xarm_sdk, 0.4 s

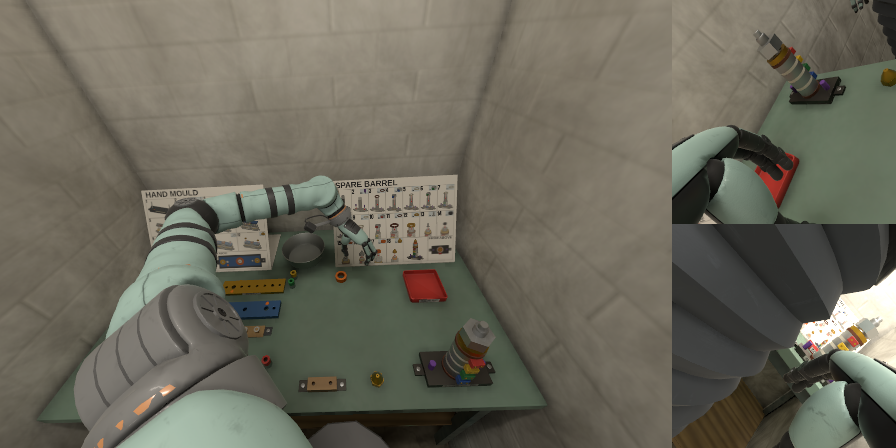R 154 -175 13, 24 27 -93, 51 78 36, 81, tips 13 -10 103, 18 89 104, 3 90 105. L 428 351 161, 1 -1 -100, -31 95 -1, 50, tips 13 -8 104, 20 -71 105, 5 -71 105. Base. Head 45 36. Camera 90 63 638, 53 57 -63, 70 -71 -5
right.set_servo_cartesian([154.3, -174.6, 12.8, 158.8, 2.9, 145.8])
right.set_gripper_position(850)
right.move_thumb(12.7, -10.4, 103.3)
right.move_index(17.8, 89.0, 104.3)
right.move_middle(3.4, 89.6, 105.3)
left.set_servo_cartesian([428.2, 351.1, 160.6, -179.4, 0.1, -161.7])
left.set_gripper_position(528)
left.move_thumb(13.0, -8.1, 104.3)
left.move_index(20.0, -70.6, 105.4)
left.move_middle(5.4, -70.8, 104.8)
base.move(0.0, 0.0, 0.0)
head.move(44.9, 36.0)

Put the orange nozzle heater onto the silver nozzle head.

right.set_servo_cartesian([154.4, -174.6, 12.7, 158.8, 2.8, 145.8])
right.move_thumb(12.6, -10.3, 103.3)
left.set_servo_cartesian([431.0, 413.9, 89.0, -179.9, -0.1, -163.6])
left.set_gripper_position(530)
left.move_thumb(13.2, -7.8, 104.4)
left.move_index(19.9, -70.8, 105.4)
left.move_middle(5.4, -71.0, 104.8)
head.move(44.8, 36.0)
